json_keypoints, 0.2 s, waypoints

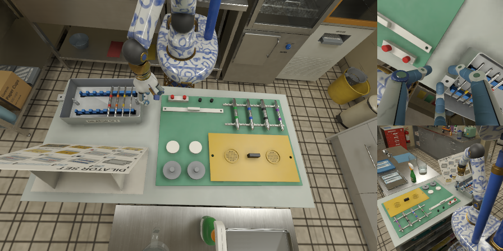R 390 -124 100, -4 6 -100, 8 -100 -6, 38, tips 0 -27 146, 23 13 147, -23 14 147. Base. Camera 811 1 732, -42 7 -91, -2 100 8
{"arm": {"points": [394.3, -130.3, 219.3, 387.3, -94.5, 101.3, 391.7, -152.5, 97.9], "thumb": [0.0, -27.4, 146.4], "index": [23.4, 13.4, 146.6], "middle": [-23.5, 13.6, 146.9]}, "base": [0.0, 0.0, 0.000]}

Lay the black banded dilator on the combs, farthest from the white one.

{"arm": {"points": [395.9, -76.4, 219.2, 389.1, -40.4, 101.2, 393.2, -98.7, 97.7], "thumb": [0.0, -27.5, 146.4], "index": [23.4, 13.6, 146.5], "middle": [-23.5, 13.8, 146.8]}, "base": [0.1, 0.1, 0.000]}
